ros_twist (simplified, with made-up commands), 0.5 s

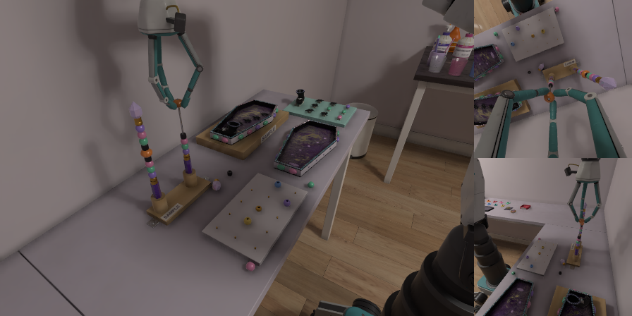R 599 46 251, 0 -1 -100, 77 64 -1, 15, tips 0 -16 199, 6 4 198, -16 10 199. Camera 167 430 492, 47 -67 -57, -83 -56 -3

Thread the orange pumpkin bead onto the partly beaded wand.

twist: {linear: {x: -0.001, y: 0.000, z: -0.110}, angular: {x: 0.00, y: 0.00, z: 0.00}}
gripper: {position: 0.000}
thumb: {thumb_x: 0.000, thumb_y: -0.009, thumb_z: 0.002}
index: {index_x: 0.000, index_y: 0.000, index_z: 0.000}
middle: {middle_x: -0.011, middle_y: 0.014, middle_z: 0.004}
